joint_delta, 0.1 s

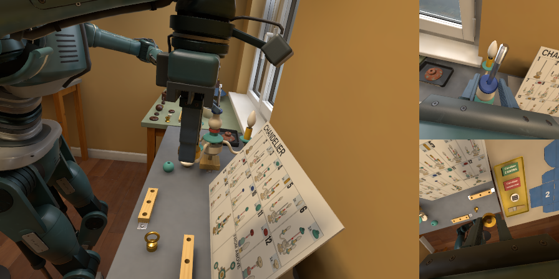R joints 107 85 -88 103 -84 109 -143, 367 -464 345, -1 0 -100, -32 -95 0, 29. L joints 78 28 -92 108 23 -68 -101, 566 25 244, 81 -20 -56, -24 -97 -1, 41. Torso joints 466. Base. Camera 307 -727 483, 29 86 -42, 96 -26 12

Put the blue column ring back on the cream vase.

R500500500500500500500471 L496499498498495503502490 B500500500
